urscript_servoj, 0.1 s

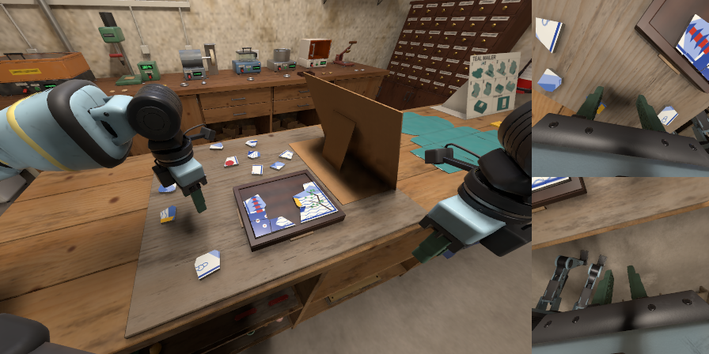R joints 134 55 -83 125 -76 99 42, 415 -229 103, 0 0 -100, 50 -87 0, 25. L joints 130 51 -85 114 96 -97 28, 478 231 73, 1 0 -100, -59 -81 -1, 58. Torso joints 300. Base. Head 10 41. Camera 229 15 389, 74 13 -66, 17 -99 0
servoj([2.3430, 0.9582, -1.4529, 2.1872, -1.3289, 1.7294, 0.7320]) # right
rq_move(196) # right
servoj([2.2631, 0.8862, -1.4886, 1.9904, 1.6809, -1.6875, 0.4855]) # left
rq_move(119) # left
set_torso([0.300])
set_base([0.000, 0.000, 0.0000])
set_head([0.1729, 0.7200])

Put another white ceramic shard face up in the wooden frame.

servoj([2.3435, 0.9578, -1.4529, 2.1865, -1.3288, 1.7304, 0.7317]) # right
servoj([2.2589, 1.0288, -1.4887, 2.0383, 1.6783, -1.7017, 0.4299]) # left
set_base([0.000, 0.000, -0.0005])
